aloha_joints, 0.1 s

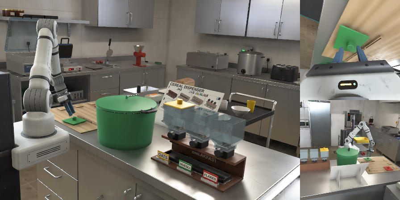R joints -43 31 121 -40 40 134, 440 225 70, 23 -35 -91, 85 53 1, 42. Torso joints 589. Base. Camera -748 -1238 641, 78 57 -25, 60 -80 5
[-0.743, 0.547, 2.104, -0.696, 0.694, 2.344, 0.38, 0.589, 0.000, 0.000, 0.000]

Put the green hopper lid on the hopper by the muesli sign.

[-0.718, 0.592, 2.114, -0.739, 0.642, 2.366, 0.38, 0.589, 0.000, 0.000, 0.000]
